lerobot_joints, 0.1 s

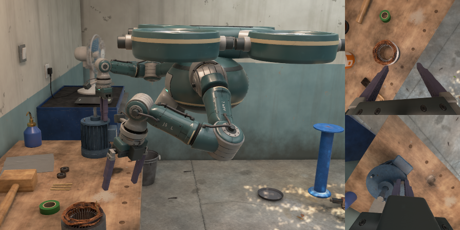R joints 66 48 -57 79 71 -101 169, 397 -295 175, 0 0 -100, -58 81 0, 10. L joints -14 60 28 118 76 -97 141, 277 348 178, 24 -19 -95, -80 -59 -8, 80. Torso joints 688. Camera 201 1247 612, -6 -96 -26, -100 6 2
{"right_j1.pos": 66.2, "right_j2.pos": 48.1, "right_j3.pos": -57.0, "right_j4.pos": 78.7, "right_j5.pos": 71.4, "right_j6.pos": -100.6, "right_j7.pos": 168.7, "right_grip.pos": 12, "left_j1.pos": -13.7, "left_j2.pos": 60.2, "left_j3.pos": 28.1, "left_j4.pos": 118.1, "left_j5.pos": 76.1, "left_j6.pos": -97.3, "left_j7.pos": 140.6, "left_grip.pos": 100, "t1.pos": 688.0}

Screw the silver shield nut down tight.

{"right_j1.pos": 66.2, "right_j2.pos": 48.1, "right_j3.pos": -57.1, "right_j4.pos": 78.7, "right_j5.pos": 71.5, "right_j6.pos": -100.6, "right_j7.pos": 166.2, "right_grip.pos": 31, "left_j1.pos": -13.7, "left_j2.pos": 60.2, "left_j3.pos": 28.1, "left_j4.pos": 118.1, "left_j5.pos": 76.1, "left_j6.pos": -97.3, "left_j7.pos": 140.6, "left_grip.pos": 100, "t1.pos": 688.0}
